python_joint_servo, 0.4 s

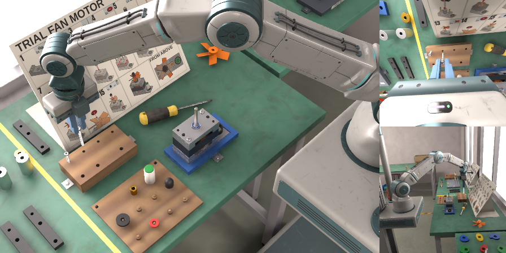R joints -41 58 1 58 -1 64 42, 566 448 136, 0 1 -100, -1 -100 -1, 10. Torso joints 559. Base. Camera -168 802 1117, 45 -43 -78, -69 -72 0
arm.servo_j([-0.716, 1.011, 0.015, 1.013, -0.010, 1.110, 0.739])
arm.gripper.move(0.010)
torso.move(0.559)
base.move(0.000, 0.000, 0.000)

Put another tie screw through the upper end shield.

arm.servo_j([-0.678, 0.941, 0.086, 1.054, -0.071, 1.143, 0.441])
arm.gripper.move(0.000)
